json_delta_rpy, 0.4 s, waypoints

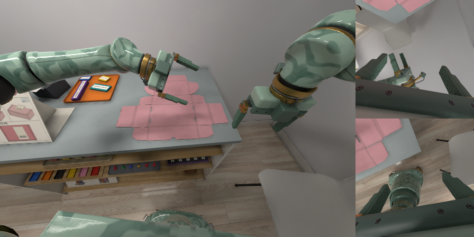R 409 -202 157, 0 0 -100, 0 -100 0, 110. L 515 3 208, -2 -93 -38, 81 -23 53, 110. Base. Head 6 52. Camera 185 7 446, 62 6 -78, 10 -100 0

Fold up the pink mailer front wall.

{"right": {"position": {"x": 0.0, "y": -0.1, "z": 0.1}}, "left": {"position": {"x": 5.2, "y": 53.1, "z": -74.3}, "rotation": {"roll": 27.8, "pitch": -12.0, "yaw": -20.3}}, "base": {"forward": 0.0, "left": -0.1, "turn_left": 0.0}, "head": {"pan": 0.1, "tilt": 0.0}}
